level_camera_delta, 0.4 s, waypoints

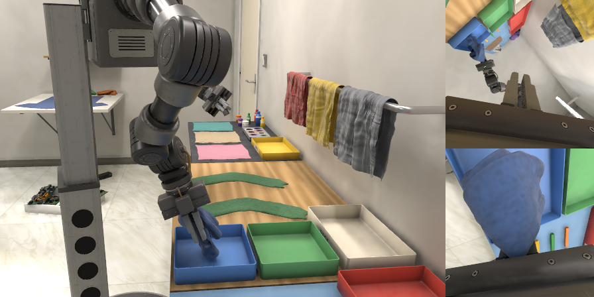R -52 439 784, 35 94 -5, 93 -34 15, 8. L 14 230 1298, 35 18 -92, 61 -79 7, 8. Base. Camera 537, 0 28 96, 100 -1 0

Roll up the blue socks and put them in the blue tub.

R500500500501500501497 L500500500500501499501 B500500500
